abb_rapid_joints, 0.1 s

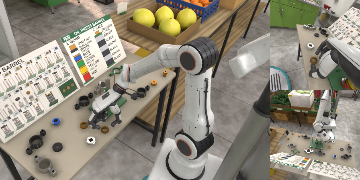R joints 25 7 129 36 61 -114, 464 -16 24, -16 18 -97, 76 65 0, 31, tips 23 31 158, 23 103 159, 9 62 106, -14 57 93, -30 56 85. Torso joints 406. Base. Camera 73 635 959, 27 -69 -67, -91 -41 6
MoveAbsJ [24.8,7.0,129.3,35.7,61.3,-113.6], vmax, fine, tool0;
g_MoveTo 30.7;
Set_thumb [23.1,30.6,157.8];
Set_index [23.2,103.0,159.3];
Set_middle [9.0,62.2,105.6];
Set_ring [-14.1,57.5,93.2];
Set_little [-30.4,55.5,84.6];
Set_torso [406.0];
Set_base [0.0,0.0,0.0];

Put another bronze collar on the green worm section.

MoveAbsJ [24.8,7.0,129.7,36.4,60.7,-114.0], vmax, fine, tool0;
Set_thumb [23.1,30.5,157.8];
Set_index [23.2,103.2,159.3];
Set_middle [8.9,62.1,106.2];
Set_ring [-14.1,57.5,93.3];
Set_little [-30.1,55.5,84.8];
Set_base [0.2,0.0,0.0];
